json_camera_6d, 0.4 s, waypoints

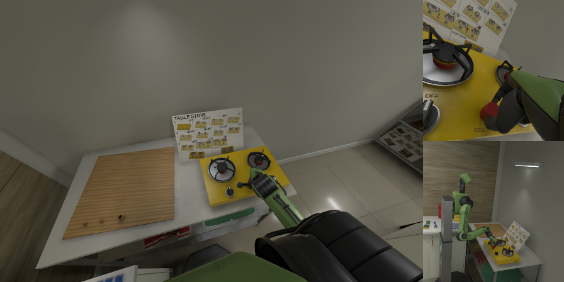R 197 211 707, 0 67 74, 24 -72 65, 15, tips 14 26 124, 15 67 125, 6 44 63, -10 43 56. Base. Head -18 48. Camera 1614, 0 -67 -74
{"arm": {"position": [0.197, 0.211, 0.707], "rotation": [-0.971, -0.174, 0.162, 0.238, -0.719, 0.653], "gripper": 0.015, "thumb": [0.014, 0.026, 0.124], "index": [0.015, 0.067, 0.125], "middle": [0.006, 0.044, 0.063], "ring": [-0.010, 0.043, 0.056]}, "base": [0.000, 0.000, 0.000], "head": [-0.315, 0.838]}

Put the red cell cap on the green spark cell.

{"arm": {"position": [0.197, 0.214, 0.709], "rotation": [-0.973, -0.168, 0.156, 0.230, -0.720, 0.655], "gripper": 0.001, "thumb": [0.014, 0.027, 0.124], "index": [0.015, 0.066, 0.125], "middle": [0.006, 0.044, 0.064], "ring": [-0.010, 0.042, 0.056]}, "base": [0.000, 0.000, 0.000], "head": [-0.315, 0.838]}
